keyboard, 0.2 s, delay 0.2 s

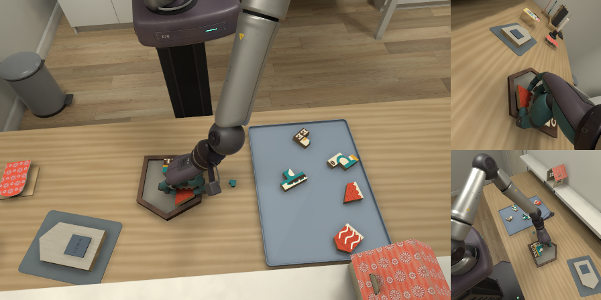R -132 718 346, 0 100 -7, -100 0 0, 26, tips 17 19 107, 17 75 108, 6 45 63, -10 42 56, -22 42 51. Base. Camera 750, -3 83 55, 100 4 0

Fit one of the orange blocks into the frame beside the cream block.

> d2 f4 x15
